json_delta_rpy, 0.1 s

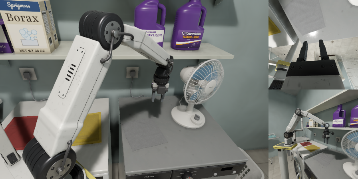R 590 -27 237, -2 2 -100, 64 -76 -3, 32. Camera 40 -282 643, 70 50 -52, 60 -80 5

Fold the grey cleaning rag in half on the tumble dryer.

{"arm": {"position": {"x": 11.8, "y": 6.6, "z": -18.5}, "rotation": {"roll": 0.2, "pitch": 0.1, "yaw": 1.8}}}
